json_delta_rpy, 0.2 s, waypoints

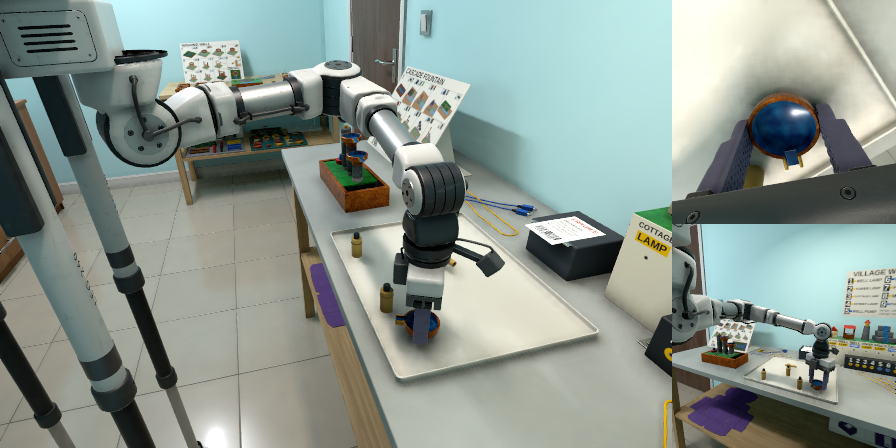R 589 -296 830, 0 0 -100, -57 -82 -1, 54. Base. Camera 315 -689 1262, 29 83 -48, 93 -35 -4

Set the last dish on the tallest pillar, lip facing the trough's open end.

{"arm": {"position": {"x": 0.0, "y": 1.4, "z": 19.0}, "rotation": {"roll": 0.3, "pitch": 0.4, "yaw": 0.4}, "grip": 0.38}, "base": {"forward": -0.5, "left": -0.3, "turn_left": 0.0}}
